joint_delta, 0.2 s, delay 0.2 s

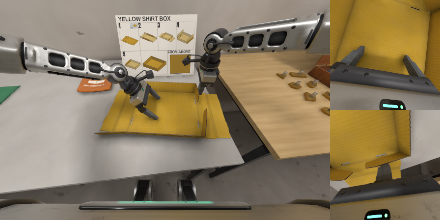R joints 105 31 -117 86 -75 72 -36, 499 -161 56, 0 0 -100, 100 -8 0, 0. L joints 102 33 -127 98 -45 32 -61, 439 40 18, -3 -61 -79, -100 5 0, 110. Torso joints 334. Base. Head 0 52. Camera 114 0 401, 62 0 -78, 0 -100 0

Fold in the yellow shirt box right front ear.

R474425517441507502520500 L493493493495495492503501 B500500500 E500500
